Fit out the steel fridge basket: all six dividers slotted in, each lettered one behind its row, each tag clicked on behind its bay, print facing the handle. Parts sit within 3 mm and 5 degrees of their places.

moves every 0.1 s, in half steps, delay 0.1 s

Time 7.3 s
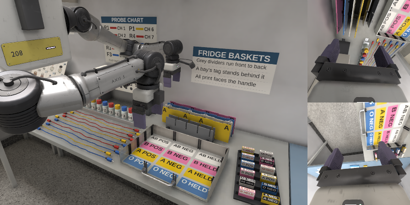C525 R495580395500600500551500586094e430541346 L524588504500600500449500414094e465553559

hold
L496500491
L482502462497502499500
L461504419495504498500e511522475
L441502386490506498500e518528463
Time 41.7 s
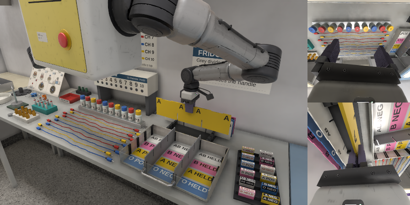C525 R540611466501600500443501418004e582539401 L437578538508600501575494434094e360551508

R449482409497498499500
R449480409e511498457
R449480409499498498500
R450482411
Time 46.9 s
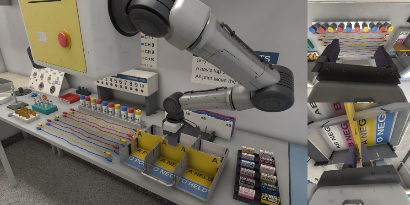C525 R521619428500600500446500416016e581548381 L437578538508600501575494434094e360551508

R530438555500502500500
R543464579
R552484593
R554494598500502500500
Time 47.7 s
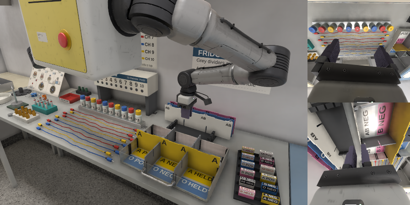C525 R540612464500600500444500417016e583538401 L437578538508600501575495434094e360551508

R557494599
R554494598502502499500
R552500593
R541518576
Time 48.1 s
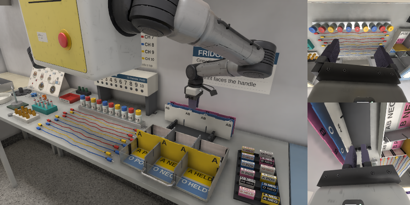C525 R552611485499600500443500418016e579537413 L437578538508600501575495434094e360551508

R531534552499502498500
R514542525
R503538507502500499500
R499524498
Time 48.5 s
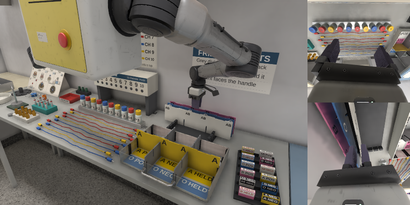C525 R556619492500600500442500418016e573540419 L437578538508600501575495434094e360551508

hold
hold
R500524500
R501548497
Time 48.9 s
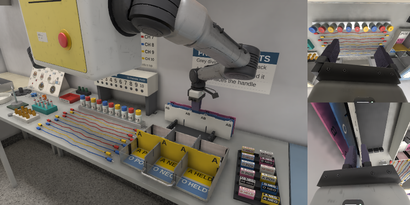C525 R556623492500600500443500418016e572542419 L438578538508600501575494434094e360551508

R499562498e476526511
R500560500500500500484e474524514
R500542500
R497520499
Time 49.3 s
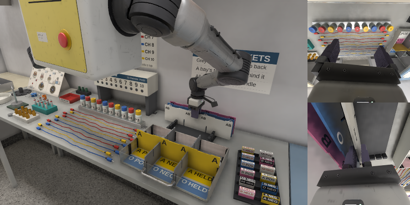C525 R556633492500600500442500418016e567547422 L437577538508600501575495434094e360551508

R500504500
hold
hold
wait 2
R502488499
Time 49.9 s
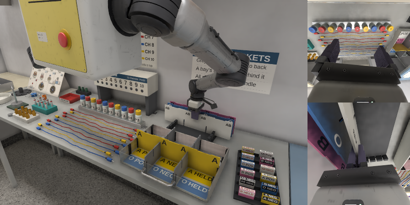C525 R555634492500600500442500418004e567547422 L437578538508600501575495434094e360551508

R502472499
R499442498
R495422494
R484420470499498498500
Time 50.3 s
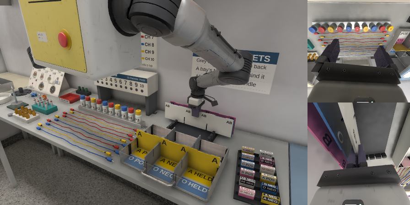C525 R555625492500600500442500418004e572542419 L437578538508600501575494434094e360551508

R473432446
R463454425497498499500e541472450
R456468414497498499500
R454474409
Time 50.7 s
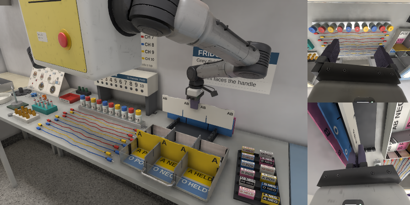C525 R549613480502600500443501418004e581537409 L437578538508600501575494434094e360551508

R454476409498498501500
R455478413497496499500
R459482420
R470498439
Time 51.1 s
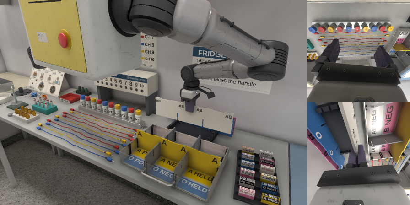C525 R540607461503600499445501416004e585536398 L437578538508600501575494434094e360551508

R482514460
R492524482
R497526495
R500518500500498500500
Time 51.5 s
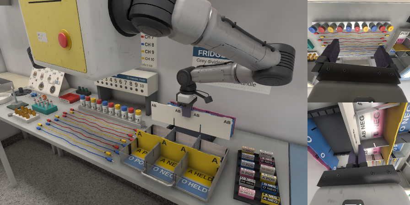C525 R537611453503600498445500416004e585538395 L437578538508600501575494434094e360551508

hold
hold
hold
R500514500
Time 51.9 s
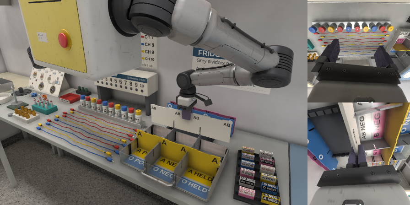C525 R537612453503600498446500416004e584539395 L437578538508600501575495434094e360551508

R500528500
R498534501e493512508
R498530501e493510508
R499522503
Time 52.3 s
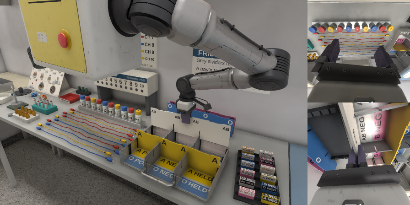C525 R537619454503600498446500416004e583541396 L437577538508600501575495434094e360551508

R496516502
R498514501501500502500
R502516499502500504500
R504520498502500504500
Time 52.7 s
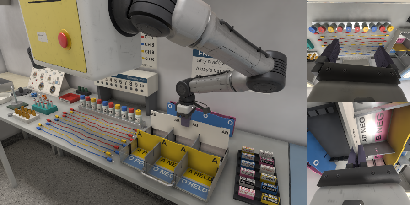C525 R536622454501600499446500416004e582543395 L437578538508600501575495434094e360551508

R504520498503500503500
R502512499
hold
hold
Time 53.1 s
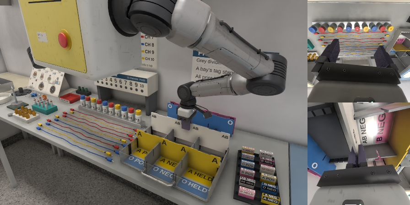C525 R537625454500600501446500416004e581544394 L437578538508600501575494434094e360551508

R500510500
R500524500
R500534500
R500536500
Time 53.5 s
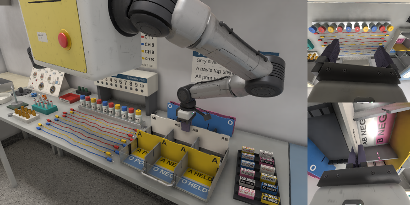C525 R537631454500600500446500416004e580546395 L437578538508600501575495434094e360551508

R500532500
R500522500
R500510500
R500506500500500500500
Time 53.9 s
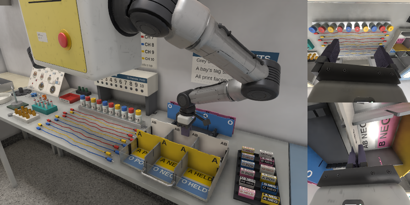C525 R537634454500600500446500416004e579548395 L437578538508600501575494434094e360551508

hold
hold
R500504500500500500512
hold
R500502500
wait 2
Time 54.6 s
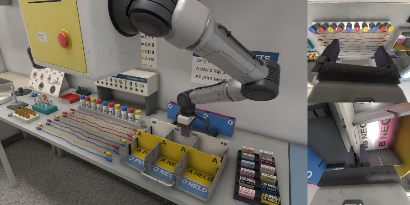C525 R537634454500600500446500416016e578549395 L437578538508600501575494434094e360551508

hold
hold
hold
hold
R500488500
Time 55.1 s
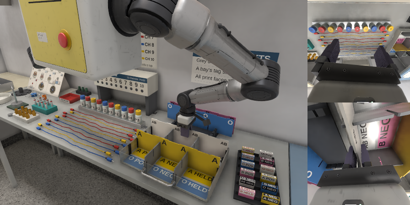C525 R537634454500600500446500416016e578549395 L437578538508600501575495434094e360551508

R500472500
R500448500
R503430503e522462499
R512434521
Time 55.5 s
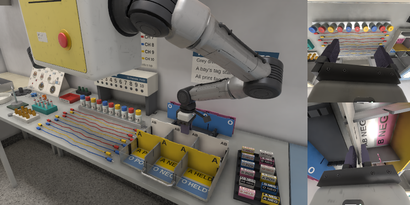C525 R537626454500600500446500416016e582544394 L437578538508600501575494434094e360551508

R525448544500502500500
R534466568
R542474582500502500500
R545480589
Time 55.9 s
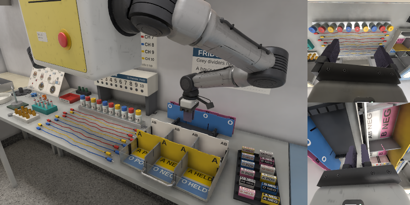C525 R542616464500600500445500417016e582539401 L437578538508600501575494434094e360551508

R548478590500502500500
R547480588
R547480588500502500500
R543486584e476486564
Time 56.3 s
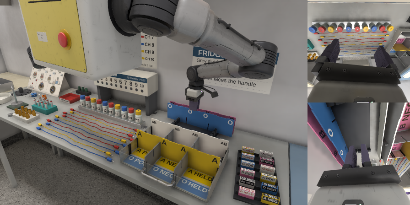C525 R553612485499600500444499417016e579536413 L437578538508600501575495434094e360551508

R540494576502504499500
R530522555
R516546530
R505550511
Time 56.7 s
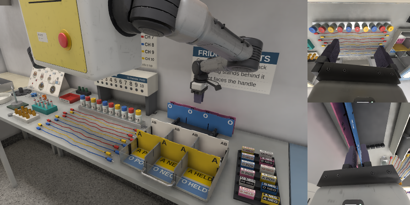C525 R560614497499600500442500418016e572538423 L437578538508600501575495434094e360551508

R502536504
R500518500
hold
R499502498
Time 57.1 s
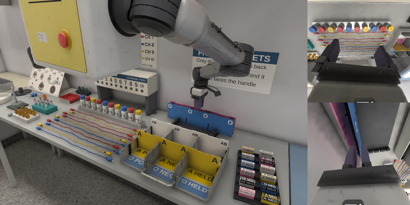C525 R560620498500600500442500418016e570540424 L437578538508600501575495434094e360551508

hold
R500504500
R500522500
R500544500
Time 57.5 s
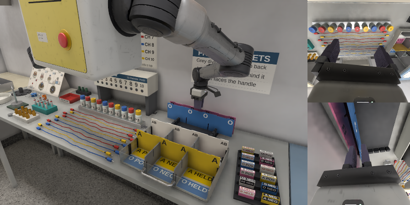C525 R560622498500600500442500418016e569541424 L437578538508600501575494434094e360551508

R500560500
R500560500499500498484
R500542500
R498520501
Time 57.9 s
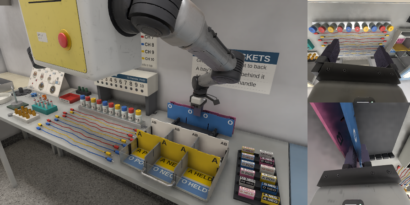C525 R560633498500600500442500418014e563547427 L437578538508600501575495434094e360551508

hold
hold
hold
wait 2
R500484500
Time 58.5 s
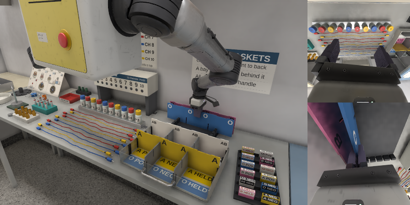C525 R560634498500600500442500418004e563548427 L437578538508600501575494434094e360551508

R500466500
R498434496e538460487
R496410491
R486400474
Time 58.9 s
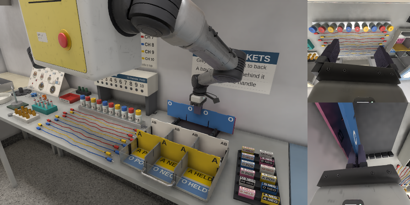C525 R559621497501600500442501418004e570541424 L437577538508600501575494434094e360551508

R474408453
R459432431498498501500
R449458413e541478441
R443478405498498501500
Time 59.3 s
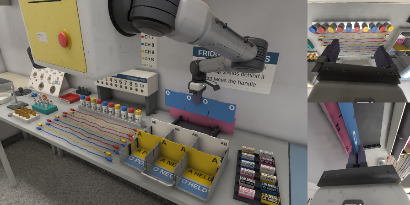C525 R553607487501600500443501418004e580533413 L437578538508600501575494434094e360551508

R441490401497498499500
R441498400
R441498400
R441498400498498501500
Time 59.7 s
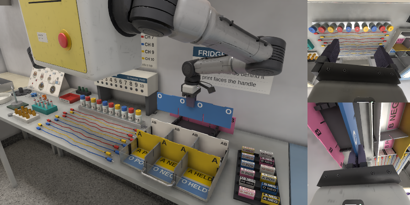C525 R540605463502600499444500417004e585534401 L437578538508600501575494434094e360551508

R441498401e508508455
R441498401e505510458
R441496401500498500500e501514460
R441496401499498498500
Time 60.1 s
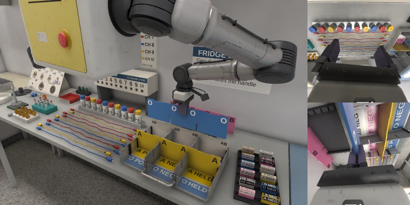C525 R527604442502600499445500417004e586537391 L437578538508600501575494434094e360551508

R441496401
R442498403
R446500406498498501500
R456516423
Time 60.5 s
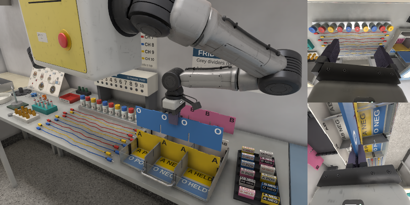C525 R517604424503600499445500416004e584543383 L437578538508600501575494434094e360551508

R469534448
R486540474
R496536491499500498500
R502522499e496504506
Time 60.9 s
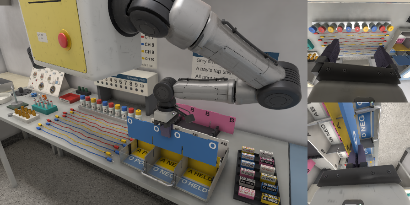C525 R511610414503600498446500416004e581548379 L437578538508600501575495434094e360551508

hold
hold
hold
R501512502
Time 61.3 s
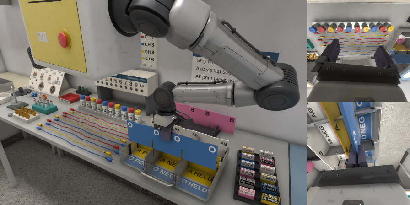C525 R511612414503600498446500416004e581548380 L437578538508600501575494434094e360551508

R501526502
R500534500
R498532501
R496522502
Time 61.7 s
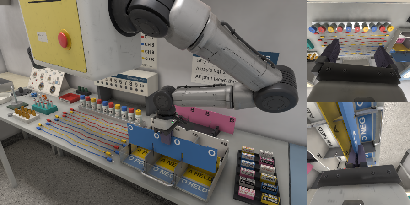C525 R511619415503600498446500416004e580550379 L437578538508600501575495434094e360551508

R495514503501500502500
R498514501502500504500
R502516499503500505500
R502520499
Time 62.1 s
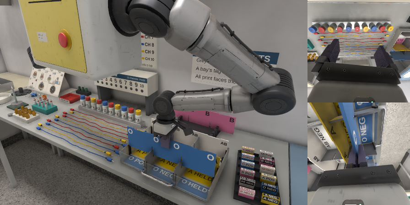C525 R511622415502600499446500416004e579551378 L438578538508600501575494434094e360551508

R502520499503500501500
R502512499503500501500
hold
hold
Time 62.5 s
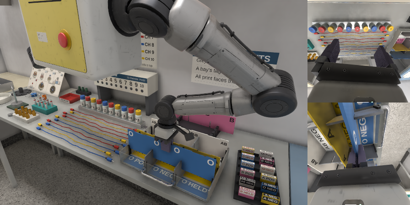C525 R512625415500600500446500416004e579552377 L437578538508600501575494434094e360551508

hold
R500510500
R500524500
R500534500
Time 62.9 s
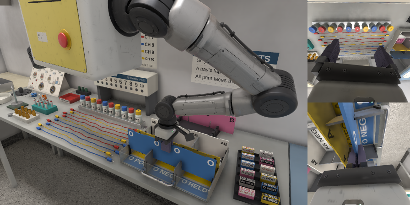C525 R512627415500600500446500416004e578553377 L437578538508600501575494434094e360551508

R500538500
R500532500
R500522500
hold
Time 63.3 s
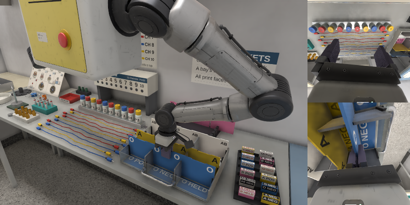C525 R512634414500600500446500416004e576555378 L437578538508600501575495434094e360551508

R500506500
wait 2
R500504500500500500512
R500502500
hold
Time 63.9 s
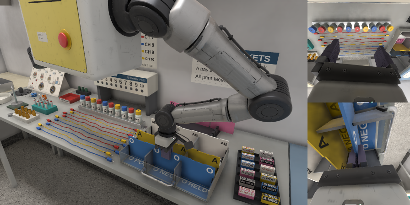C525 R512634415500600500446500416004e577555377 L437578538508600501575494434094e360551508

hold
hold
hold
hold
hold
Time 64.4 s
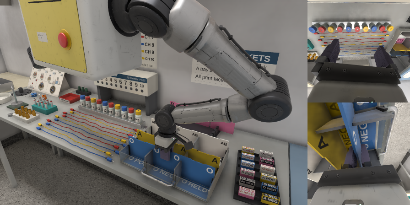C525 R512634414500600500446500416016e576555377 L437578538508600501575495434094e360551508

R500486500
R500470500e511486504
R501446502e517476503
R505430506500500500508e521470502
